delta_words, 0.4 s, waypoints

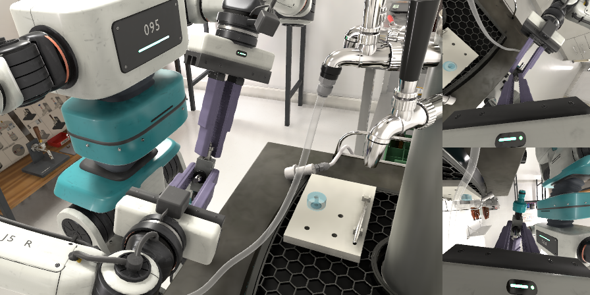R -57 363 492, 23 18 95, -94 -22 27, 26. L -43 326 513, -31 89 -34, -80 -43 -42, 14. Base. Camera 1417, -4 54 84, 100 7 0

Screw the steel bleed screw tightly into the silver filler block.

R up 1 away 1 tipaway 0 close 26 L up 1 tipnear 10 cw 28 tipright 10 close 13 B500500500
